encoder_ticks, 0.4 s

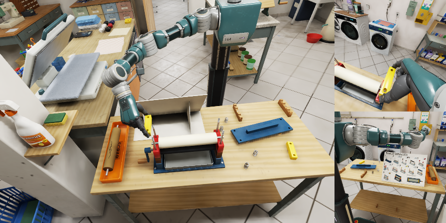R joints 75 62 -63 53 108 -66 -11, 641 -444 1122, -3 42 -91, 100 6 0, 59, tips 15 -4 125, 15 96 126, 6 45 62, -10 42 56, -22 41 51. Torso joints 798. Base. Camera 1078 -307 1630, -70 -8 -71, -2 99 -10
2906,2755,1329,2651,3273,1296,1920,59,15,-4,125,15,96,126,6,45,62,-10,42,56,-22,41,51,798,0,0,2048

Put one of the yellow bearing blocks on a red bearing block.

2890,2746,1334,2622,3278,1300,1888,44,16,27,126,17,65,126,6,45,63,-11,43,56,-22,41,51,798,0,0,2048
